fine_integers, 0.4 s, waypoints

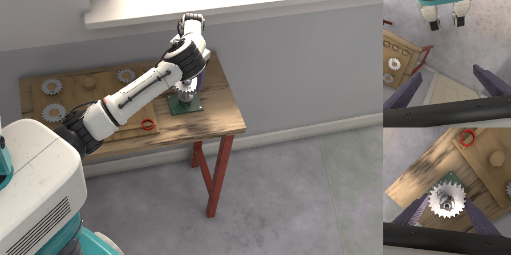R 97 -749 127, 0 0 -100, 100 6 0, 91. L 371 -37 394, 0 0 -100, 0 100 0, 128. Camera -546 211 1403, 32 -51 -80, -79 -61 7
9669,-74862,12725,21494,22865,56,9072,37068,-3709,39435,-12,31408,-4,12800

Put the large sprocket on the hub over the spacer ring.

9655,-74862,12025,21494,22856,38,10172,37085,-3763,39438,10,31407,-4,12800
